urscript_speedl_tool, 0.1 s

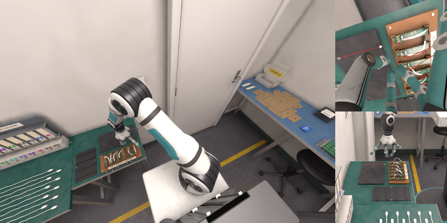R -312 833 401, 0 100 0, -73 0 -69, 19, tips 0 -17 147, 113 -37 129, 10 14 146, -10 14 147, -109 -36 132. Base. Camera 1731, 0 77 63, 100 0 0

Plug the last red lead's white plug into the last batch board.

speedl(in_tool([-0.038, -0.025, 0.012, -0.01, 0.01, 1.94]), a=5)
rq_move(225)
set_thumb([0.000, 0.000, 0.000])
set_index([-0.002, 0.012, 0.000])
set_middle([0.000, 0.000, 0.000])
set_ring([0.000, 0.000, 0.000])
set_little([0.013, 0.010, 0.019])
set_base([0.000, 0.000, 0.00])
